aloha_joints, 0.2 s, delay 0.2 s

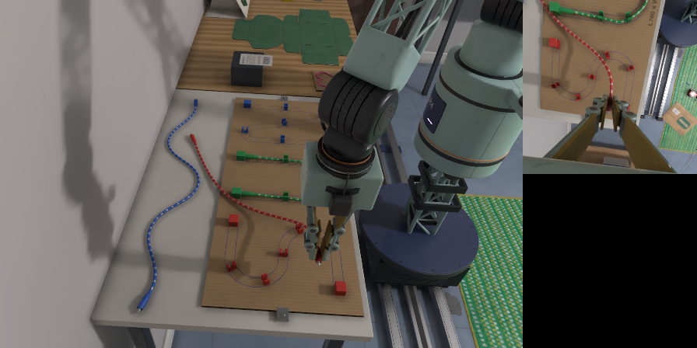R joints -50 47 98 -1 34 141, 554 625 100, 2 1 -100, -100 -1 -2, 11. Torso joints 162. Camera 677 1101 757, 0 -72 -70, -100 -4 4
[-0.877, 0.813, 1.715, -0.017, 0.598, 2.455, 0.06, 0.162]

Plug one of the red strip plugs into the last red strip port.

[-0.915, 0.841, 1.819, 0.006, 0.481, 2.481, 0.00, 0.162]
